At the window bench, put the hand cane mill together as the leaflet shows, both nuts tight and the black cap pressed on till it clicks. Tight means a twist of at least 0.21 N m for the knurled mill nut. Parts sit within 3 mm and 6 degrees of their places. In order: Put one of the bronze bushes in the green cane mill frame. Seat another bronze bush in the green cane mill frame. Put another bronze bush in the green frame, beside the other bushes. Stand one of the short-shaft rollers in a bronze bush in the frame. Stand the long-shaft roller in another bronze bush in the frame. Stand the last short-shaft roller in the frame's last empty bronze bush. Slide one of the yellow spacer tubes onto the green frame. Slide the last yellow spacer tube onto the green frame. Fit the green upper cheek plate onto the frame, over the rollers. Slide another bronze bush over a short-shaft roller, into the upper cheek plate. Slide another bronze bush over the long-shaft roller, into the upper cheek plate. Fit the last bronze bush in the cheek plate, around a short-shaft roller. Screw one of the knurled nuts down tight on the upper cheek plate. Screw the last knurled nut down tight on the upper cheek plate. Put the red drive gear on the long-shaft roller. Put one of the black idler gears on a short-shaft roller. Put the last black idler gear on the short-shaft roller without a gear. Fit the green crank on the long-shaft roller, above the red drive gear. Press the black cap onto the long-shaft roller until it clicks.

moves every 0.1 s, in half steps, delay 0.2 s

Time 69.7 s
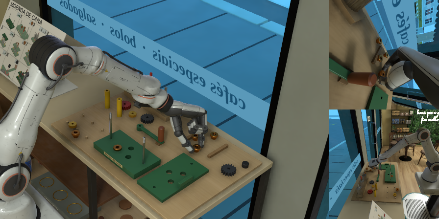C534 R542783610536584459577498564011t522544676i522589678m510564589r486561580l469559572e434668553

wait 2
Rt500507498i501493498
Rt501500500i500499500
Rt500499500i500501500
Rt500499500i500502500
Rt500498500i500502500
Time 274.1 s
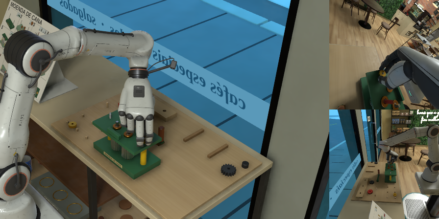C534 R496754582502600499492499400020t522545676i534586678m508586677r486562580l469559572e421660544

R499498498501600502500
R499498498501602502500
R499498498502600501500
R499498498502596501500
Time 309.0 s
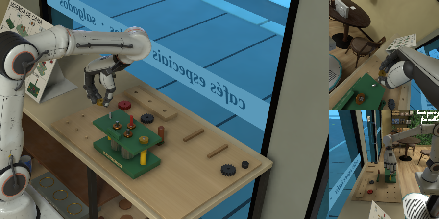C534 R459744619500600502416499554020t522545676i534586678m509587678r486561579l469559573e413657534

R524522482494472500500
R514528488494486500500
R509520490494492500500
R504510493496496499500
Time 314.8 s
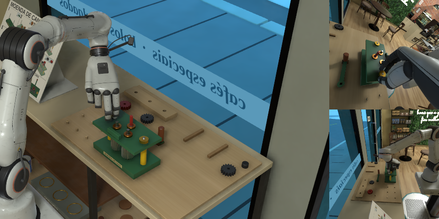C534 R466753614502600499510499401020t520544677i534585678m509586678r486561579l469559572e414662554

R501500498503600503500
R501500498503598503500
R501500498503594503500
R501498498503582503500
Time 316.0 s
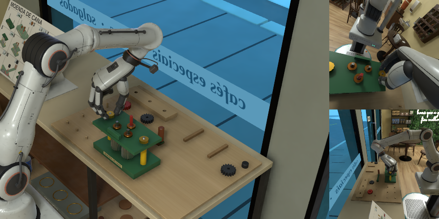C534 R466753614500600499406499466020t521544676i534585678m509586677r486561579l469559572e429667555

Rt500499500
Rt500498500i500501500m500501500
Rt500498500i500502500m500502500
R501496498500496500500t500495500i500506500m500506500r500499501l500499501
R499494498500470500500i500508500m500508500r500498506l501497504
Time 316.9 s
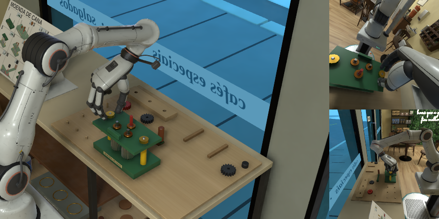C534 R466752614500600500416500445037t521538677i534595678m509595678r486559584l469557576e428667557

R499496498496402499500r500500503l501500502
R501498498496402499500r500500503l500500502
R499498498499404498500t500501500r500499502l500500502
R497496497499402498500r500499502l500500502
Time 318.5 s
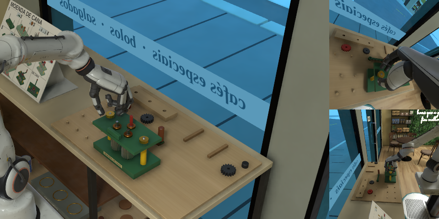C534 R466751614500600498597501523036t521538677i534595678m509595678r486557594l470555584e395655511

R501498496504454499500
R501498496502458499500
R501498498502460501500
R502498499502462501500
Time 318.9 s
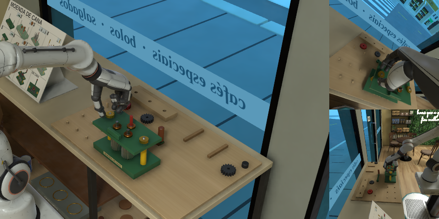C534 R466751614500600498575502566036t521538677i534595678m509595678r486557594l470555584e390656507

R502498499502464501500
R501500498502464501500
R501500498502460501500
R501500498501456502500
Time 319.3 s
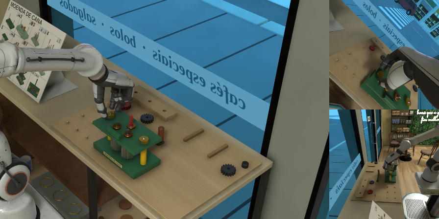C534 R466751614500600498552502585036t521538677i534595678m509595678r486557594l470555584e388656509

R502500499501454502500
R502500499501448502500
R500498500501442502500
R500500500501436502500
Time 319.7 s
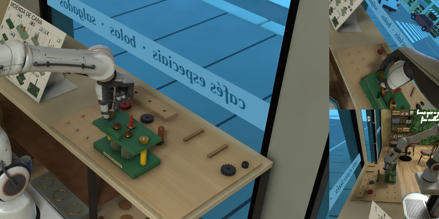C534 R466751614500600498522502597036t521538677i534595678m509595678r486557594l470555584e391655514

R501502498499428502500
R502502499499420502500
R502504499499412504500
R501508498499408504500
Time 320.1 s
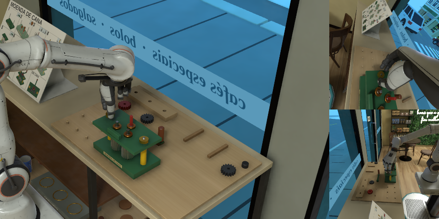C534 R466751614501600499481501598036t521538677i534595678m509595678r486557594l470555584e401655523

R501510498497404503500
R501510498497416503500
R500508500495440503500
R500506500495462503500
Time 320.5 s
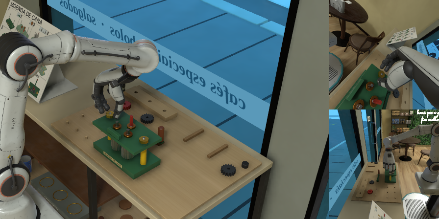C534 R466752614501600500419501558036t521538677i534595678m509595678r486557594l470555584e418658536

R499504498497476503500
R499502498498484501500
R501500498498492499500
R499500498498496499500
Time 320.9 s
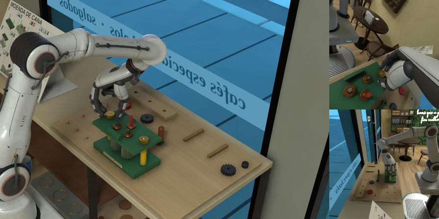C534 R466754614500600499404500528036t521538677i534595678m509595678r486557594l470555584e425661544

hold
R499498498
hold
hold
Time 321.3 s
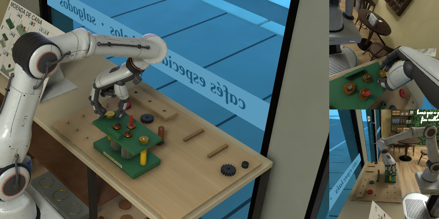C534 R466754614500600498403501523036t521538677i534595678m509595678r486557594l470555584e425662545

R499500498t500505500i500495500m500495500
R499502498
Ri500495500m500495500
Rt500504500i499495500m500495500
Rt500499500i500495500m500495500
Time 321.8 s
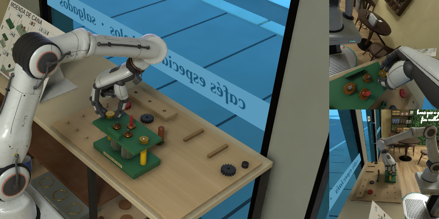C534 R466754614500600498403501523027t521542677i534590678m509591678r486557594l470555584e426662545

Ri500495500m500495500
Rt501506498i499498499m500498499
R501498498502506501500t502517496i498495498m500495497r500501496l500501497
R501498498502532501500t503525493i498491497m499492496r500500496l501501496
R499498498500560500500t502525492i498489496m499490495r500500496
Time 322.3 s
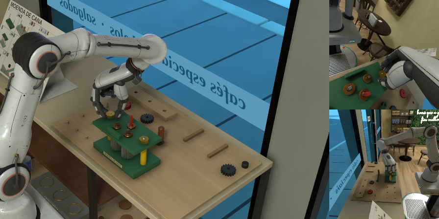C534 R466754614500600498403500523024t521542677i534586678m509587678r486557594l470555584e425662545

R497498497500582500500t502524492i498488496m499489496r500500496l501501496
R497496497502596499500r500500496
R497496497502598499500r500501496l500501497
R497496497502596499500m500490496r500501496l500501497
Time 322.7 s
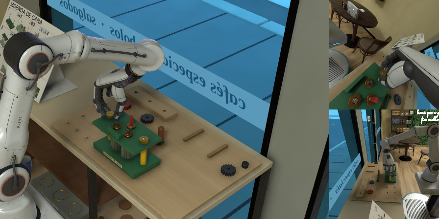C534 R466754614499600497419501559020t522545676i533587678m508587677r486557589l470556580e420659538

R496498499503586497500
R496498499504578495500r499501496l500501497
R496496499503570497500
R496496499503562497500t502524492r499501497l500501497
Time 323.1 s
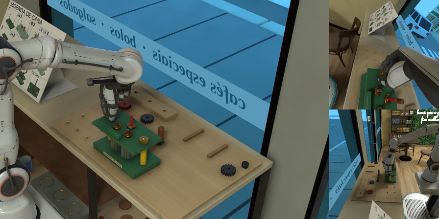C534 R466755614498600498477502597020t521545676i533586678m508586677r486558584l470558576e403655524

R498498499501554496500
R498498499501548498500r500502498
R498496499501542498500
R498498499499540498500
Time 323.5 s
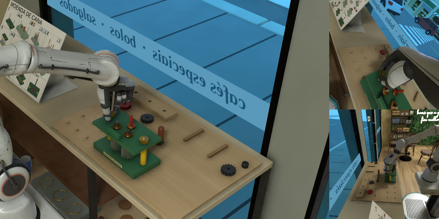C534 R466755614498600499524502597020t521545676i533587678m508587677r486559580l469559573e392655515

R498498499499538498500
R498498499501536498500
R498498499501536498500
R498498499499536498500
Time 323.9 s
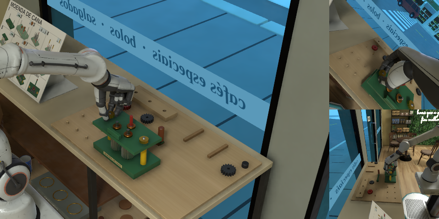C534 R466754614499600499553502585020t521545676i533587678m508587677r486560579l469559572e389656510

R498498499498534499500
R498498499498534499500
R498498499498536499500
R500498500498540499500
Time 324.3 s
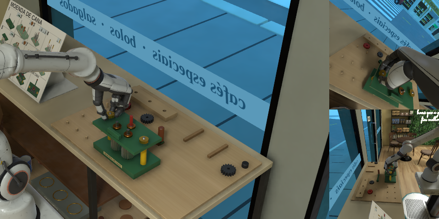C534 R466754614499600499571501570020t521545676i533587678m508587678r486560579l469559572e389656507

R500498500498542499500
R500496500499548498500
R500498500498560499500
R500498500498572499500
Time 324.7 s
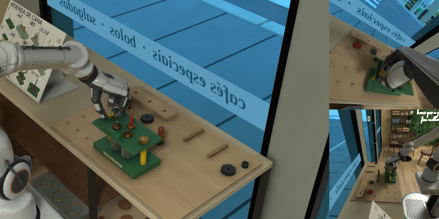C534 R466754614499600500590501543020t521545676i534587678m508587678r486560579l469559572e393656508

R500498500498584499500
R500498500498594499500
R502498501498596501500t501523493i498487496r500501500
R502498501498594501500
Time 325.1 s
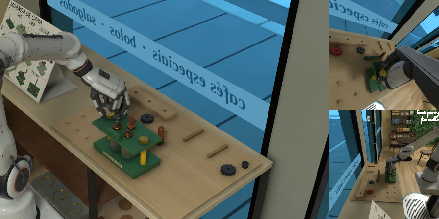C534 R466754614501600500600500492020t521545676i534587678m508587678r486560579l469559572e399655519

R502498501498594501500
R500498500498598501500
R501498498498598501500
R501498498499600502500
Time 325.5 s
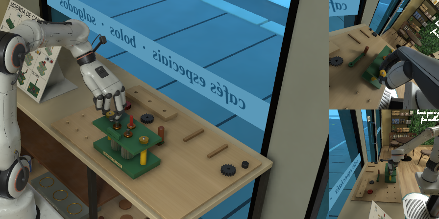C534 R466754614501600501576499435020t520545676i534586678m508587678r486561580l469559572e406657541

R501498498499600502500
R501498498501602502500
R501498498501600502500
R501498496501600502500
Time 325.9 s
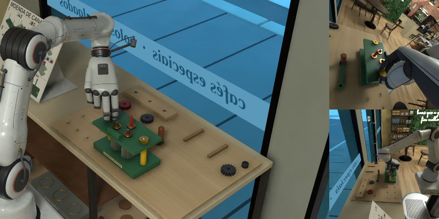C534 R466754614502600499503499400020t520545676i534586678m508587678r486561580l469559572e416664557

R499498496501600502500t504523493m500489495
R499498496501596502500
R499498498501582502500
R499498498504564501500
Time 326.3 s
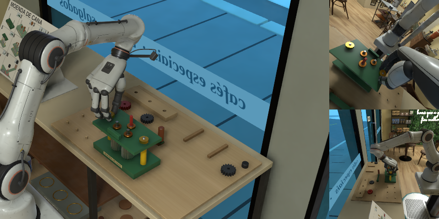C534 R466754614501600498433499426020t520545676i534586678m508587678r486561580l469559572e426668560

R499498498504538501500
hold
hold
R499496498t502519495i498490497m500491497
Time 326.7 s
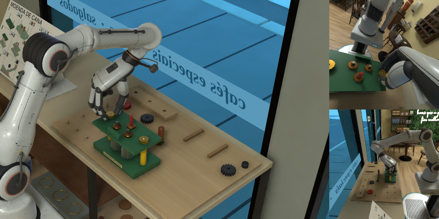C534 R466754614500600498406500465020t521545676i534586678m509587677r486561580l469559572e429667556

Rt501507498i499496499m500497499
R499496498t500499500i500501500m500501500
Rt500499500i500501500
R499496498t500499500i500502500m500502500
R499496498500496500500t500498500i500502500m500502500
R499490498500468500500t500496500i500506500m500505500r500499501l500499501
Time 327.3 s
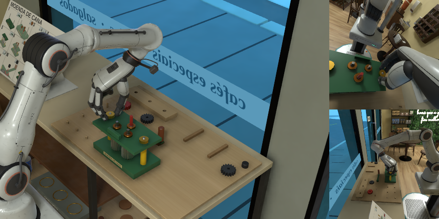C534 R466754614500600499406499465024t521543677i534588678m509588678r486561580l469559572e429667555

R499486498500436500500t500495500i500506500m500505500r500499502l501498505
R498486499500414500500t500497500m500504500r500497509l500498504
R498490499498406499500r500497507l501498508
R499494498499402498500i499500500m500501500r500499504l500499505
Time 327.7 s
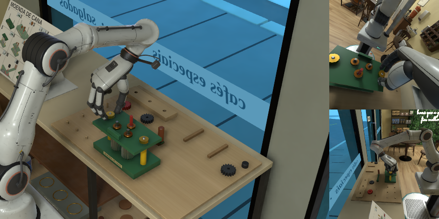C534 R466752614500600499417500444033t521539677i534594678m509593678r486560581l469558574e428667558

R499496498499402498500r500498504l501500504
R499496498497402497500r500499504l501500502
R499498498497402497500r500499504l501500502
R499498498499402498500r500500503l500500502
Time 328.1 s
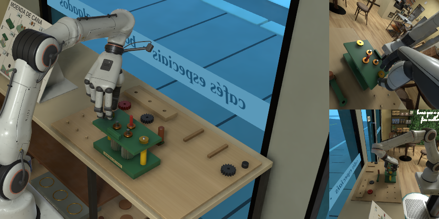C534 R466751614500600501474501403036t521538677i534595678m509595678r486557588l469556581e420665559

R499496498498402499500r500501502l500500502
R499496498501402498500
R499496498501400498500l501499501
R499496496501402498500
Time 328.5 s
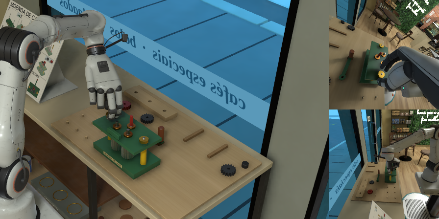C534 R466751614500600499545499411036t521538677i533595678m509595678r486556593l469556584e410660549

R499496496502402499500
R499498498502402499500
R499498498502404499500
R499498498502412499500
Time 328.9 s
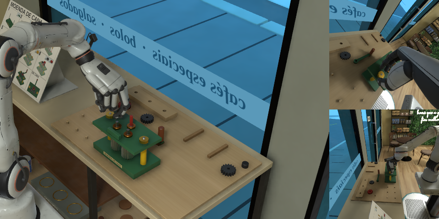C534 R466751614499600499594500466036t521538677i533595678m509595678r486557593l470555585e402655528

R499496498504420499500
R499496498504430499500
R499498496504438499500
R501498496504446499500
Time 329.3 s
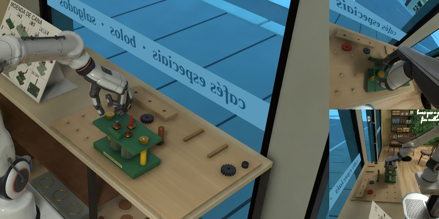C534 R466751614499600498595501531036t521538677i533595678m509595678r486557593l470555585e394655511

R502496499504454499500
R502498499502460501500
R501500498502462501500
R501500498504462501500
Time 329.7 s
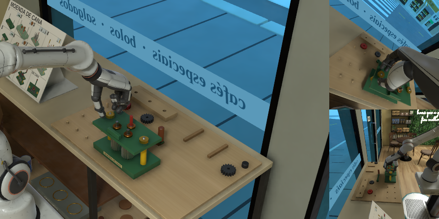C534 R466751614500600498574501567036t521538677i533595678m509595678r486557593l470555585e389656507

R501498498504464501500
R502498499502462501500
R502500499502460501500
R501500498502456501500
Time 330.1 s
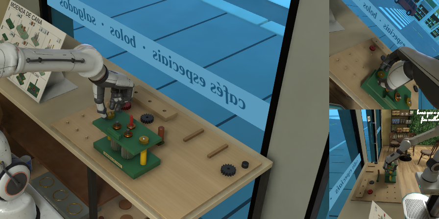C534 R466751614500600499552501585036t521538677i533595678m509595678r486557593l470555585e388656509

R501500498501454502500
R500500500501448502500
R502500501501442502500
R502500499499436502500
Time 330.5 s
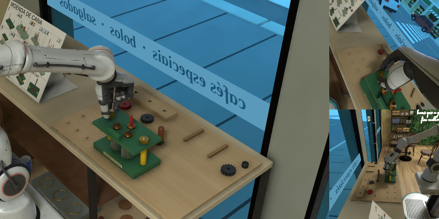C534 R465751614500600499521501598036t521538677i533595678m509595678r486557593l470555585e391655514

R502500499499428502500
R501502498499418502500
R501504498499410502500
R502508501499408504500
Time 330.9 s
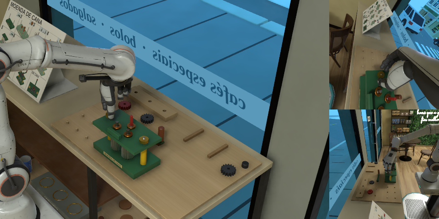C534 R466751614501600499473501596036t521538677i533595678m509595678r486557593l470555585e402655523

R502510501497406503500
R502510499497418503500
R500508500497442503500
R500506500497464503500
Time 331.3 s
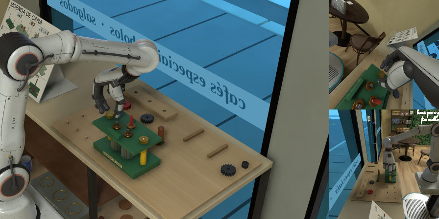C534 R466752614501600500418501557036t521538677i533595678m509595678r486557593l470555585e418658536

R499504498497476503500
R499502498498484501500
R499500498498492499500
hold
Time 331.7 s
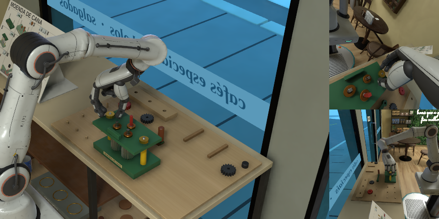C534 R466754614500600500404500528036t521538677i533595678m509595678r486557593l470555585e425661544

hold
R501500498t500505500i500494500m500495500
R501502498
R499502496t500505500i500494500m500495500
